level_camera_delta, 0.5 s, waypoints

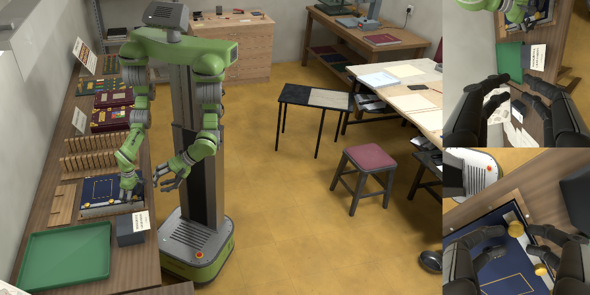R -432 1162 1214, -5 100 1, -24 0 -97, 32, tips 18 -24 130, 18 24 131, -18 23 130, -18 -23 131. L -252 930 1050, -73 67 -13, 66 75 12, 20, tips 18 18 147, 18 -18 146, -18 -18 146, -18 18 147. Base. Camera 1208, -1 58 81, 100 1 0

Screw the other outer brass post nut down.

R505500482501375500499t500500500i500501500m500500500r500500500 L500500500500500500499t500500500i500501501m500501501r500500500 B500500500
